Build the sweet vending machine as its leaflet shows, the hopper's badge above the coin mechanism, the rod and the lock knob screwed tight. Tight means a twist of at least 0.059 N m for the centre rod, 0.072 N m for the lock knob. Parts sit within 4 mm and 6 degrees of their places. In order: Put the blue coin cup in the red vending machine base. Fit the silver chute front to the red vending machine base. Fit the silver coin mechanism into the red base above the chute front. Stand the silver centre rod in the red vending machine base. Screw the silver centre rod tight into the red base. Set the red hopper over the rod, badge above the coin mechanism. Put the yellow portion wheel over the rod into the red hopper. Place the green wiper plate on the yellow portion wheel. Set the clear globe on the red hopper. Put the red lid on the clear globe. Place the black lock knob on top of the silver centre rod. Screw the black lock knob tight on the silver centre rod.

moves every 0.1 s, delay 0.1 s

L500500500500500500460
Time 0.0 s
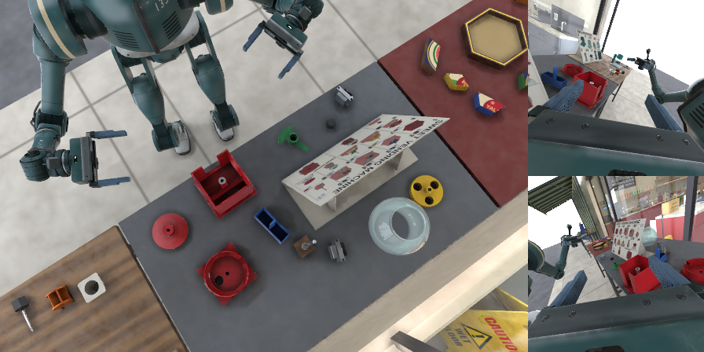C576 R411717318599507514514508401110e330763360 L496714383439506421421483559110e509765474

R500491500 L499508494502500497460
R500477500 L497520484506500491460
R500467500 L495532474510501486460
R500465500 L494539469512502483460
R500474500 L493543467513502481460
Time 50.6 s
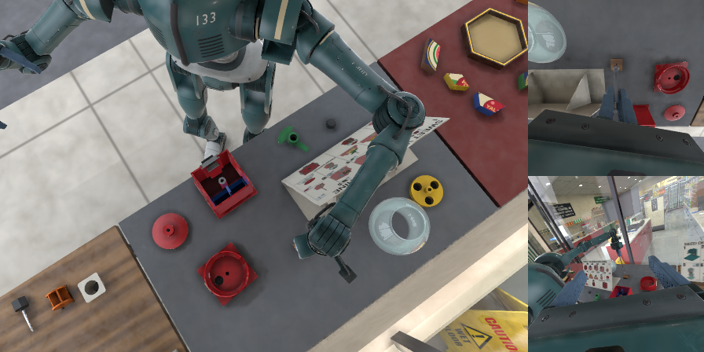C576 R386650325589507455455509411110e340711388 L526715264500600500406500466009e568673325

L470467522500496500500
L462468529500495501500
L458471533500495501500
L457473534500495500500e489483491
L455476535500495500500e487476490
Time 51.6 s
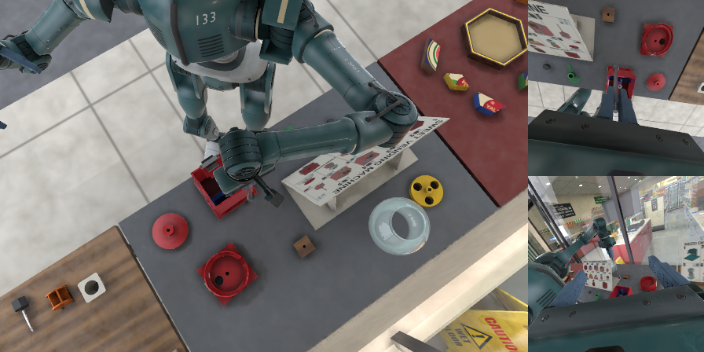C576 R386650325589507455455508411110e340711388 L481690301500600499414500449009e553656315

L453504536500495500500
L456513534501495501500
L469521525501496501500
L482523515500497501500
L493516506
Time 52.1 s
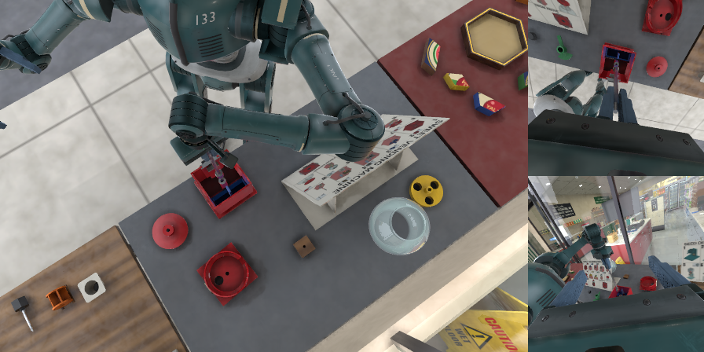C576 R385650325589507455455508411110e340711388 L464697313500600499418500443009e539655308

hold
hold
hold
L502510498
L504519496
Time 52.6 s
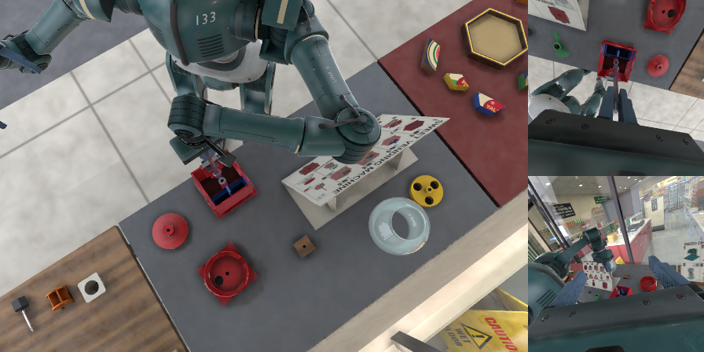C576 R385650325589507455455508411110e340711388 L464700313500600499418499442009e539656308

L505520496
L503516497
L501511499
L500507500
L500506500
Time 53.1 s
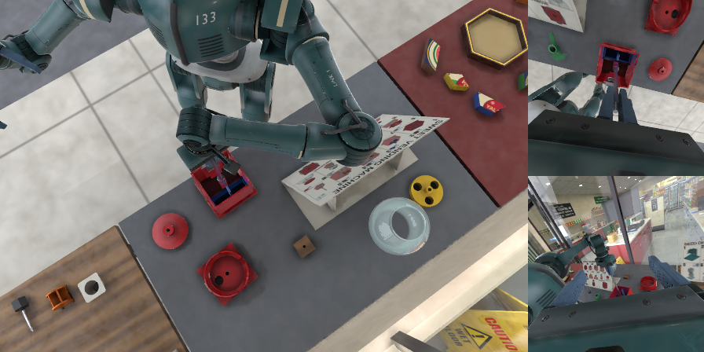C576 R385650325589507455455508411110e340711388 L465708312500600499418499442009e540660308

L500506500501500500500
hold
hold
hold
hold
L498503503501524500500
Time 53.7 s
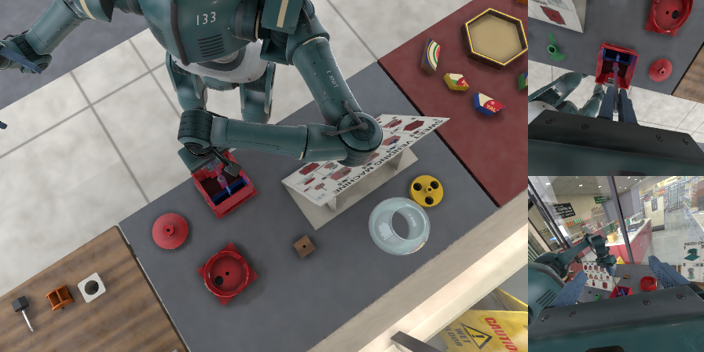C576 R386650325589507455455508411110e341711388 L466708311500600499418499442009e541661308

L498502502501548500500
L497502503501560500500e498503499
L497502503501561500500
L498502503501561500500
L498502504501560500500
